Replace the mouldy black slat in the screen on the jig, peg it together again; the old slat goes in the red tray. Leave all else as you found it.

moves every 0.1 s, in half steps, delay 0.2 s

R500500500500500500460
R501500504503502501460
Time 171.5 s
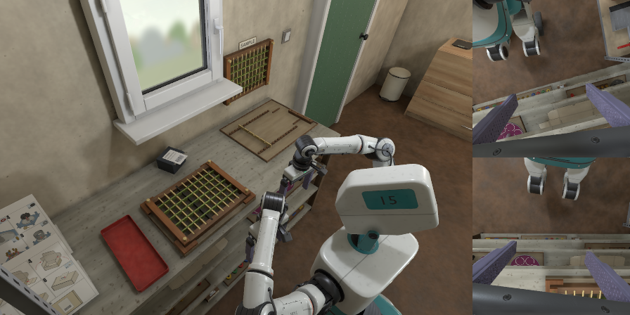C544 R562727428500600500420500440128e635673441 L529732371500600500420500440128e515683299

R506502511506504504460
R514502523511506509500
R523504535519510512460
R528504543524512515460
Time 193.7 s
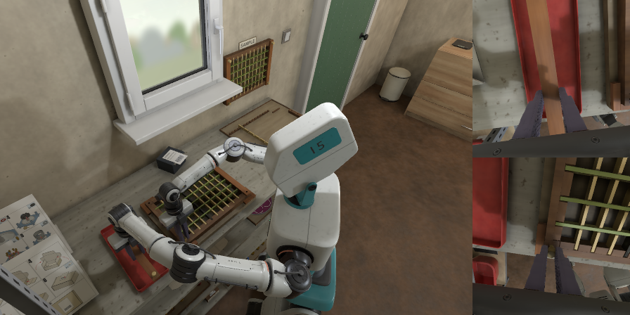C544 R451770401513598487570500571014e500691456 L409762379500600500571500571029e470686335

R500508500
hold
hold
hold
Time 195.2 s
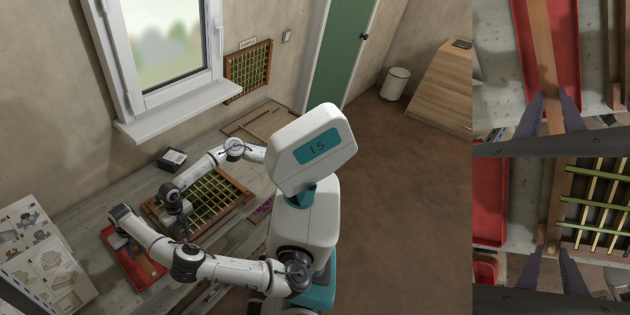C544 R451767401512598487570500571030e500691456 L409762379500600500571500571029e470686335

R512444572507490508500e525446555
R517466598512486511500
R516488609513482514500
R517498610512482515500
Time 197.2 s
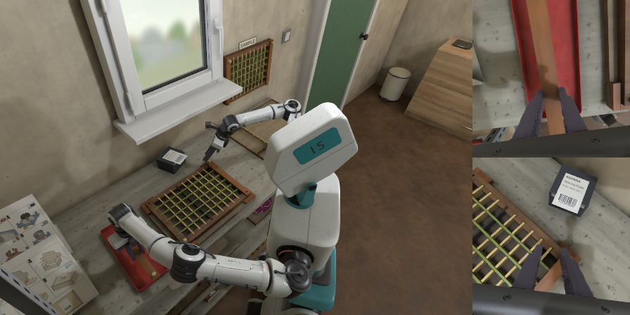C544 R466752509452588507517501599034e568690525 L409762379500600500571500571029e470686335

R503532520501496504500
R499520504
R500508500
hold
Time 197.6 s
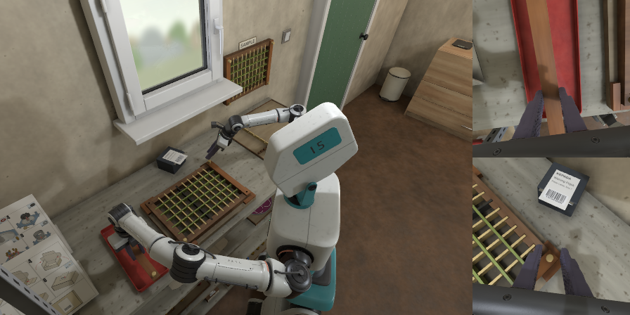C544 R467759517447585506512500599034e576697527 L409762379500600500571500571029e470686335

hold
R500510500
R502522499
R502536499
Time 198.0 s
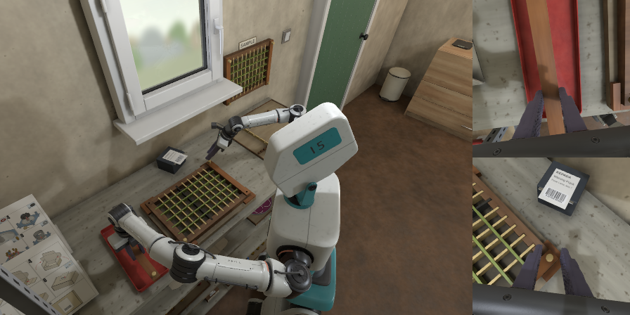C544 R467760517447585506512500599034e576698527 L409762379500600500571500571029e470686335

R502542499500502500500
R502534499
R500520500e498510501
R500510500e498510501
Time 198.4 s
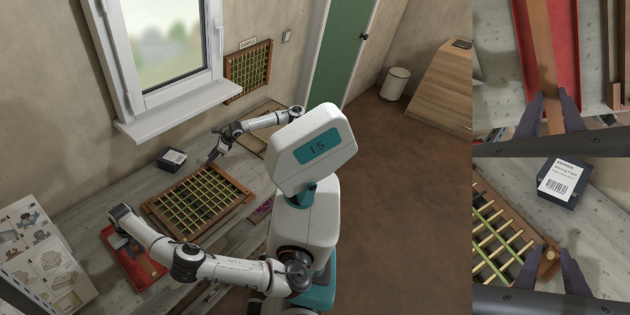C544 R468768517448585507513500599034e576699527 L409762379500600500571500571029e470686335

hold
hold
R500498500500500500466
hold
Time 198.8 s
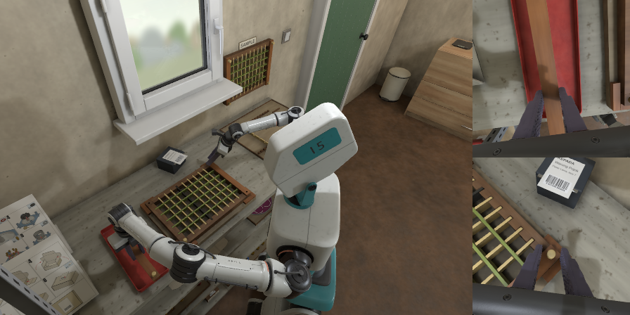C544 R468769517448585507513500599034e576701527 L409762379500600500571500571029e470686335

hold
R500500500
hold
hold
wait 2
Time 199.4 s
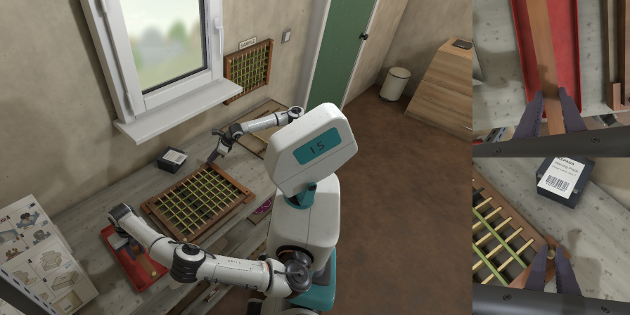C544 R468769517448585507513500599014e576700527 L409762379500600500571500571029e470686335

R500494500
R500486500
R500476500
R500468500
R500462500
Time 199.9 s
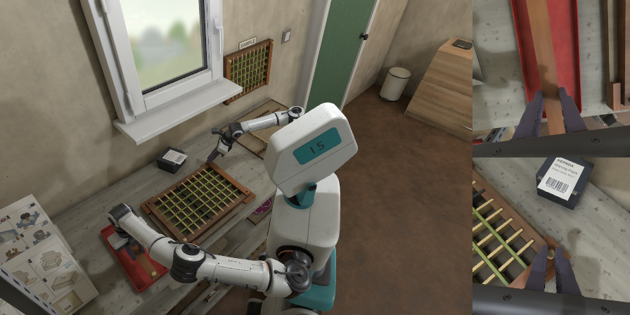C544 R468768517448585507513500599014e576700527 L409762379500600500571500571029e470686335

R497460497
R479472476
R456486452
R437494435
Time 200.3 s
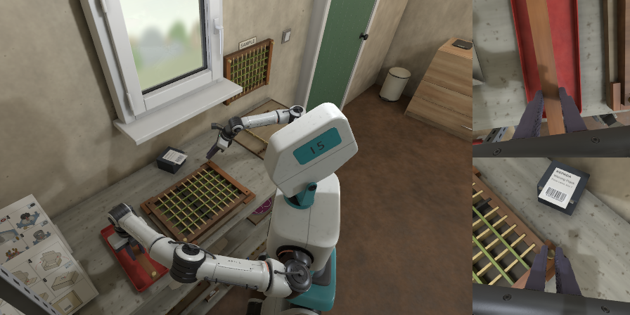C544 R467759516448585507513500599014e576699527 L409762379500600500571500571029e470686335

R430498425e411464482
R428500419e406464473
R428498421
R428500421
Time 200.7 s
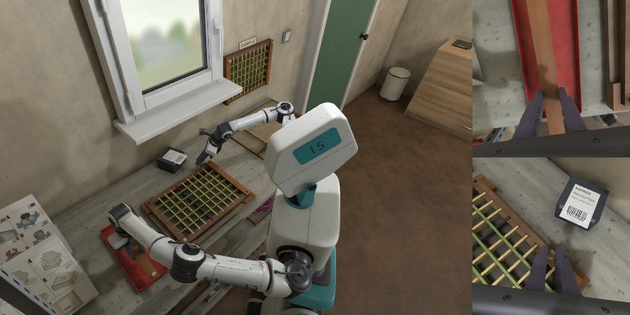C544 R455758503448585507513500599014e560693525 L409762379500600500571501571029e470686335

R428500421
R428500419
R428498419e416490442
R428498421e421492436
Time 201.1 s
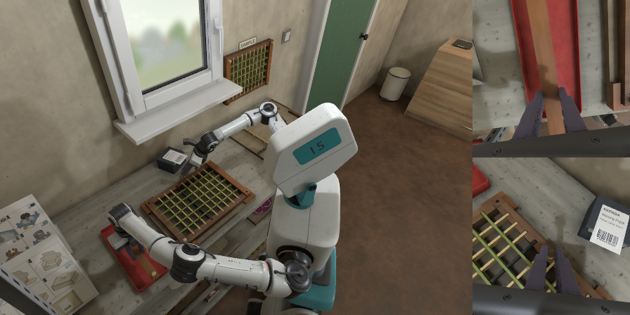C544 R437758483448585507513500599014e539688516 L409762379500600500571501571029e470686335

R428500421e425498431
R428502421
R429500423501498502500
R438500432
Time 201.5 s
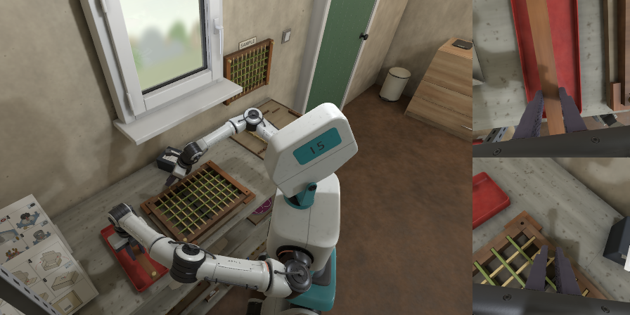C544 R421758465448585507513500599014e521687501 L409762379500600500571501571029e470686335

R450502447
R467502465
R480504479
R490502491
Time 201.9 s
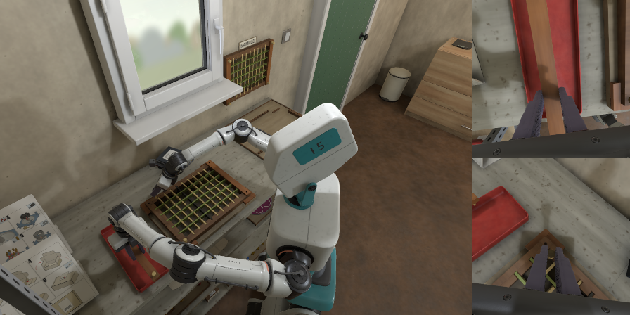C544 R409759452448585507512500599014e509690485 L409762379500600500571500571029e470686335

hold
hold
hold
hold
hold
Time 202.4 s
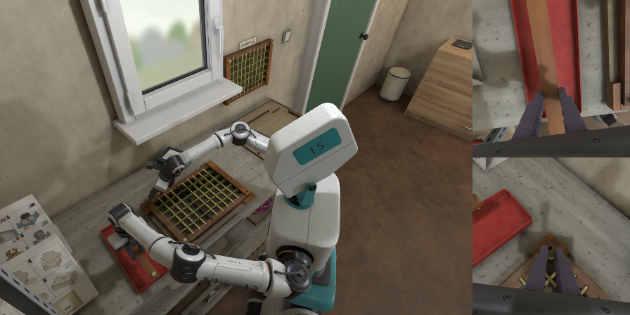C544 R407759449447585506512500599014e507691482 L409762379500600500571500571029e470686335

R482508504
R468516505
R469522502 L500500500
R479520501
R490518501
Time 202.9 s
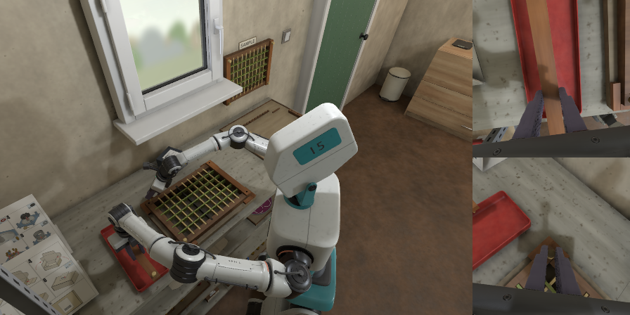C544 R402762450448585506512500599014e505694479 L409762379500600500571500571029e470686335

R496514501
R500514500
R502514499
R500516500
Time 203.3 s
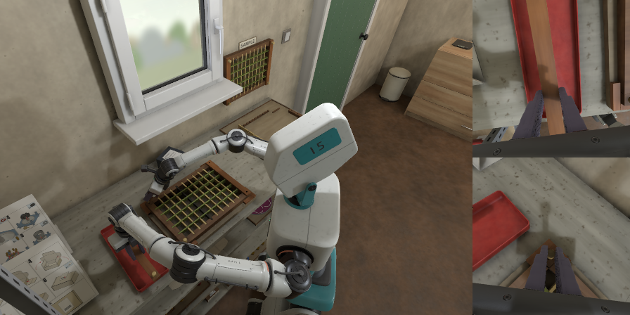C544 R400765450447585506512500599014e503697476 L409762379500600500571500571029e470686335

R500518500
R500520500
R500520500
R501514502500502500500
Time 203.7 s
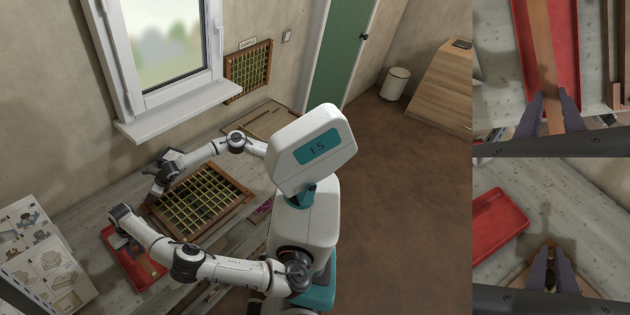C544 R400769450447585506512500599014e503699476 L409762379500600500571500571029e470686335

R501508502
hold
hold
hold
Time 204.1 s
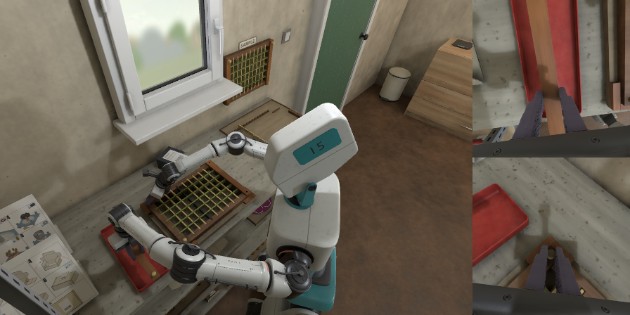C544 R400772450447585507513500599014e503700476 L409762379500600500571500571029e470686335

R501500502500500500516
hold
hold
hold
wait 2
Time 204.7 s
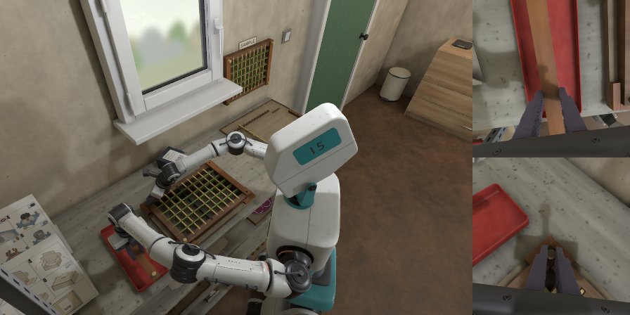C544 R400772450447585506513501599014e503700476 L409762379500600500571500571029e470686335

R499486498
R499462498
R511442502500500500516
R530436508499502498500
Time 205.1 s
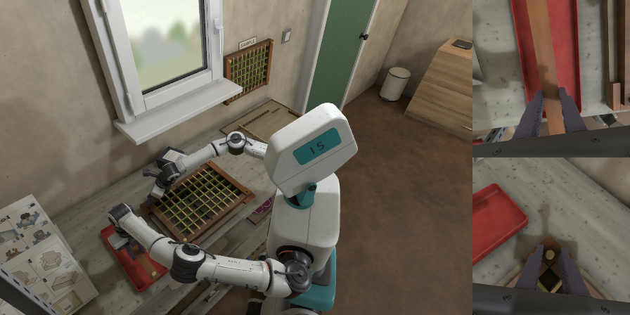C544 R400771450447585507513500599030e503700476 L409762379500600500571500571029e470686335

R555450517501504496500
R583478524500506494500e542454561
R599496529497510492500e548460566
R607502533498512488500e551470563
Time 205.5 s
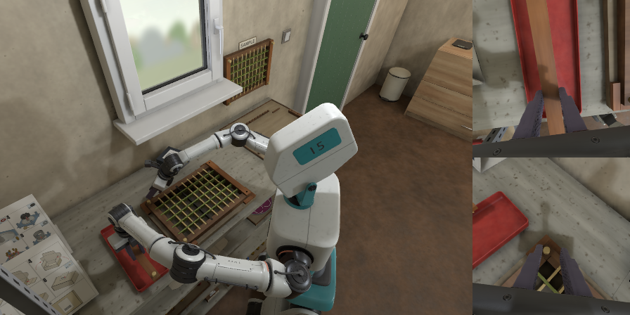C544 R405759452448585507514500599033e507691483 L409762379500600500571500571029e470686335

R607504533497512486500e551476556
R606506531497514486500
R608506530497516486500
R609504532495516485500
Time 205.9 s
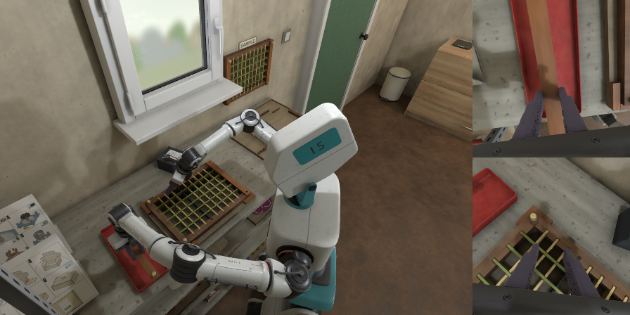C544 R426758458454588510521500598046e519684497 L409762379500600500571500571029e470686335

R609504532494518483500
R608506530493520481500e553492537
R608506530493522479500e554494534
R608504530491524480500e559500537
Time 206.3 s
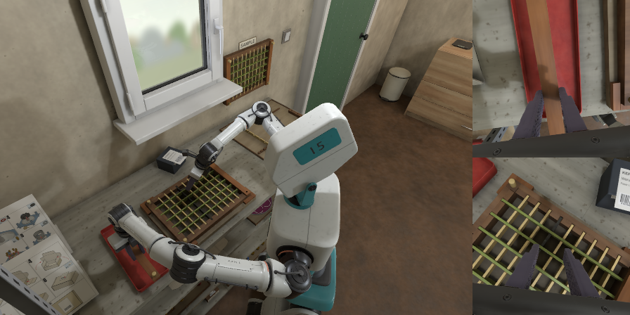C544 R450758465463592512532501595046e531681508 L409762379500600500571500571029e470686335

R610504530491526480500
R612504529488526479500
R609502528486526479500
R604502525486528479500
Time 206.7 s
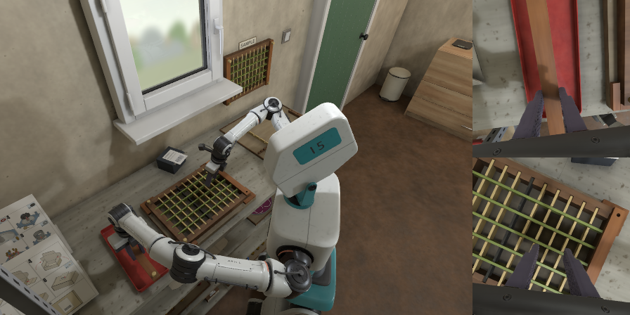C544 R476759473479597511550501587046e544681516 L409762379500600500571500571029e470686335

R592510521486526479500
R574524517488520483500
R548530511492514490500
R523526505498506494500e515510506
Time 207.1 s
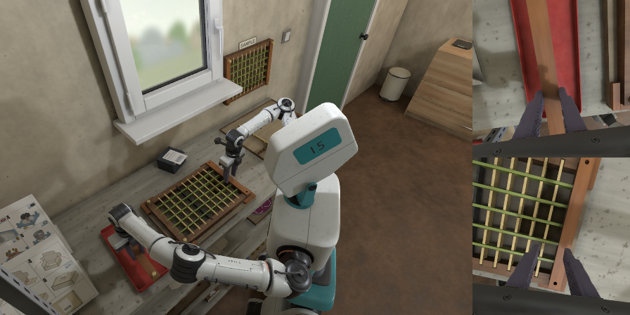C544 R499759479495600503566501575046e561687524 L409762379500600500571500571029e470686335

R507518502499502496500e499496498
R501508502e497498499
hold
hold
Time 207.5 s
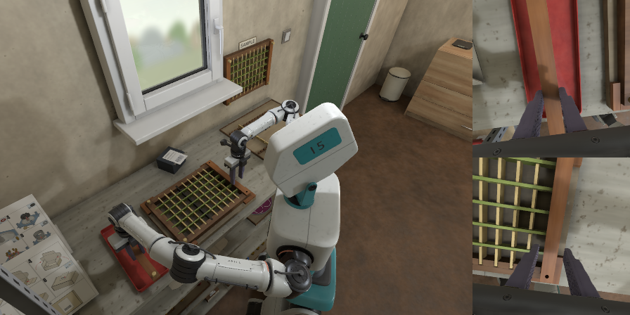C544 R505765480500600500571500571046e565690525 L409762379500600500571500571029e470686335

hold
R498510501
R498520501
R500532500
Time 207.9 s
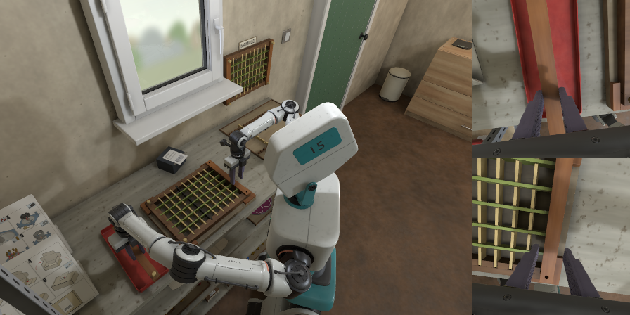C544 R505765480500600500571500571046e565690525 L409762379500600500571500571029e470686335

R500536500
R500530500
R500518500
R500508500
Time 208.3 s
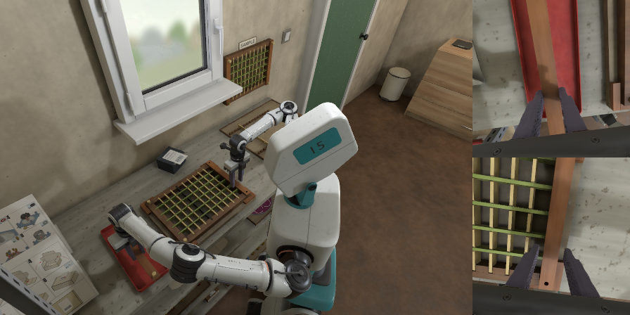C544 R505770480500600500571500571046e564692526 L409762379500600500571500571029e470686335

hold
R500500500
R500500500500500500460
R500500500500500500460
R500500500500500500460
hold
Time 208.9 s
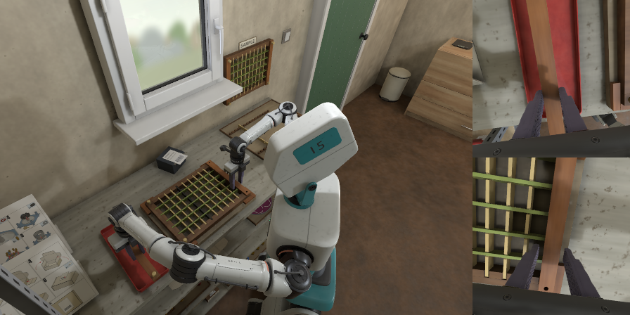C544 R505774480500600500571500571046e564693526 L409762379500600500571500571029e470686335

R500500500500500500470
hold
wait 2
R500494500
R500488500
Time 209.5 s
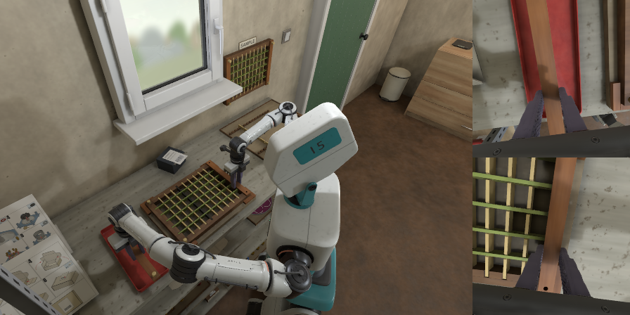C544 R505774480500600500571500571029e564693526 L409762379500600500571500571029e470686335

R498480501
R501476502
R512476511
R522480520
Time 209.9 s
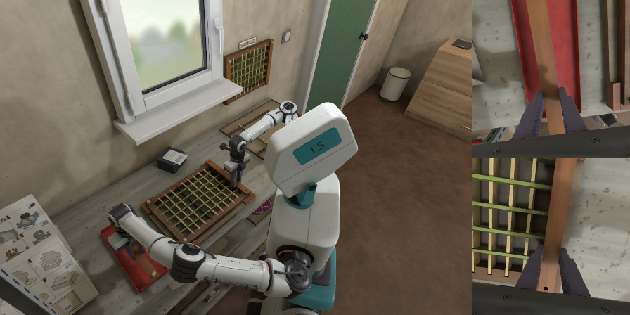C544 R505771481500600500571500571029e564692526 L409762379500600500571500571029e470686335

R533488533
R545498544
R549502549
R549508549502500499500
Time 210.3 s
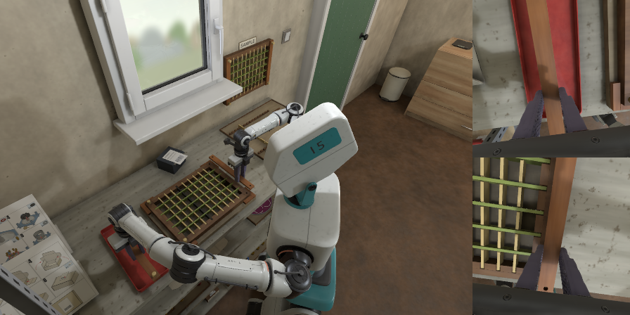C544 R511767486500600499571501571029e572695527 L409762379500600500571500571029e470686335

R544524542
R535540534
R522552522
R508554510
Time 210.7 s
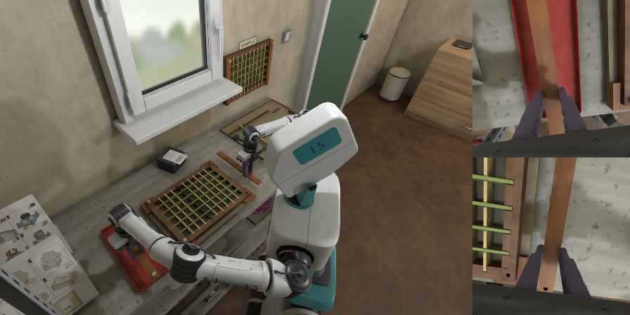C544 R521771496500600500571500571029e588705527 L409762379500600500571500571029e470686335

R503548501
R500538500
R500528500
R500520500
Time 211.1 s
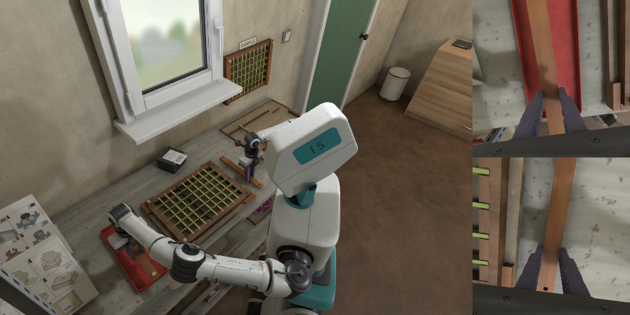C544 R523782498501600500571500571029e592708526 L409762379500600500571500571029e470686335

R499514498
R500510500
R500506500
hold
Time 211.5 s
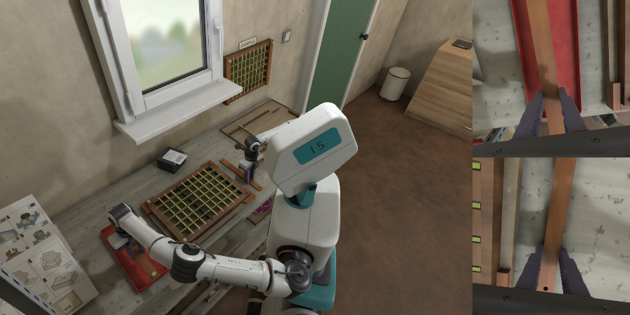C544 R523787498500600500571500571029e592708526 L409762379500600500571500571029e470686335

hold
R500502500500500500517
hold
hold
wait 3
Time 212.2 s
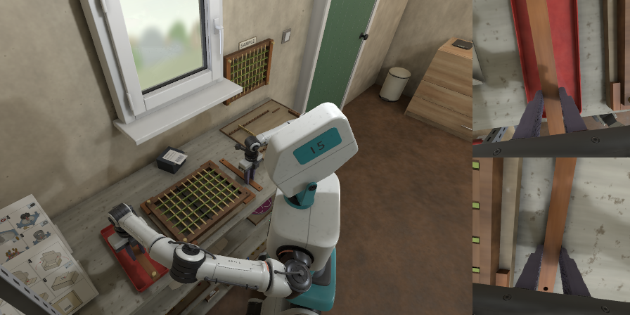C544 R523787498500600500571500571039e592708526 L409762379500600500571500571029e470686335

R500488500
R500466500
R500442500
R500426500
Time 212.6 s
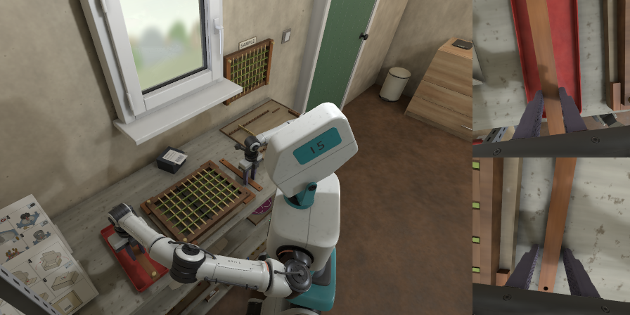C544 R523787498500600500571500571046e591708526 L409762379500600500571500571029e470686335

R495426493500494500472
R485436482500482500500
R478456472500472500500
R471476466499466498500
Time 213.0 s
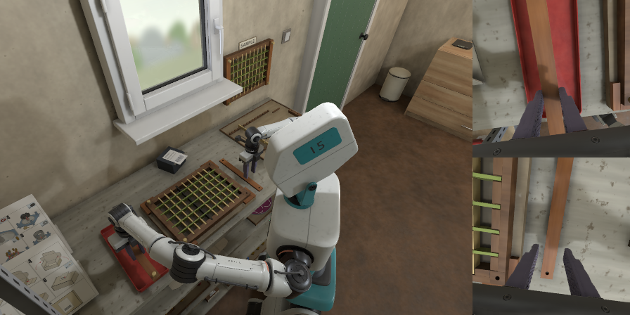C544 R522771498500600500570500572046e592707526 L409762379500600500571500571029e470686335

R469488464500464500500
R471496466500466500500
R470500464498466501500
R469500464498464501500
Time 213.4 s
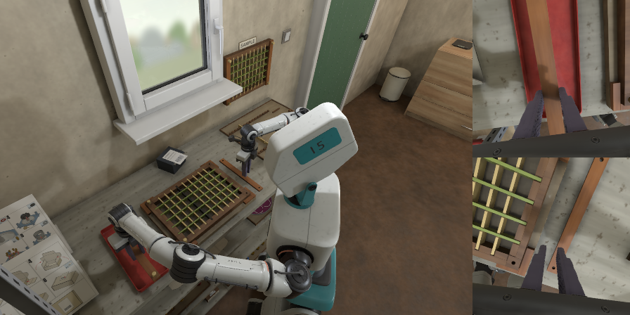C544 R516765491500600500550500587018e582701527 L409762379500600500571500571029e470686335

R469500464500464500500
R470500464500466500500
R470500464499466503500
R471500466499466503500
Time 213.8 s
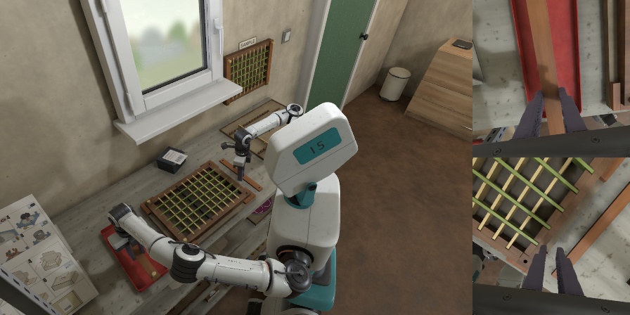C544 R510765483501600500525500597018e570696527 L409762379500600500571500571029e470686335

R471500466500466500500e454478489
R470500464500464500500
R469500466500464500500
R471500466498466501500
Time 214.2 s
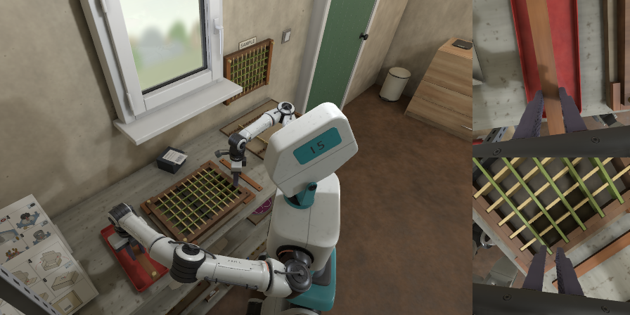C544 R503765475500600500498500600018e559692524 L409762379500600500571500571029e470686335

R471500466498466501500
R470500464501466502500
R469500464501466502500
R469500464500464500500
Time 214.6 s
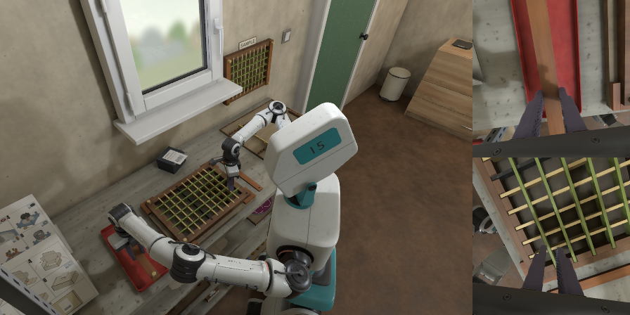C544 R497765467500600500471500596018e548690521 L409762379500600500571500571029e470686335

R471502466500464500500
R471506466498466501500e462494477
R474512469498470501500
R478520474500474500500
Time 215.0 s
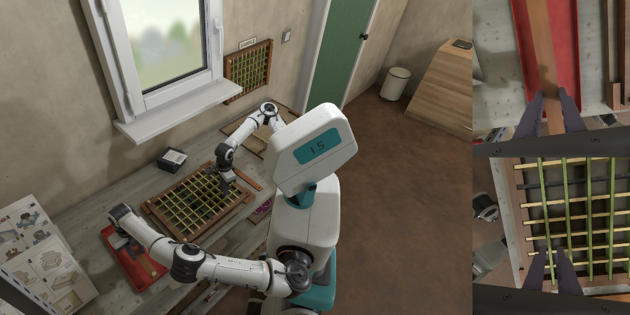C544 R490765459500600500446500584018e538688515 L409762379500600500571500571029e470686335

R483522482501482502500
R490522491501490502500
R497516497
hold
